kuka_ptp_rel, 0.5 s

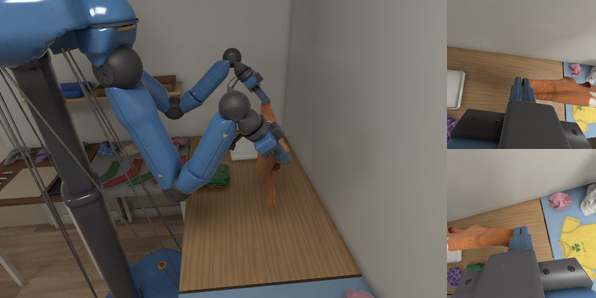R joints 42 10 142 19 -115 0, 427 -439 486, 61 -15 -78, -42 -89 -15, 2. L joints -22 35 98 12 -96 -2, 645 -58 484, 47 -41 -78, -52 -85 14, 3. Torso joints 840. Camera 5 -894 895, 39 76 -53, 88 -48 -5

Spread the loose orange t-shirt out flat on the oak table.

R: PTP_REL {A1 -0.75, A2 -0.05, A3 0.38, A4 -0.70, A5 -0.17, A6 0.47}
R: GRIP(0.0)
L: PTP_REL {A1 0.45, A2 -0.10, A3 0.07, A4 0.41, A5 0.00, A6 -0.22}
L: GRIP(0.0)
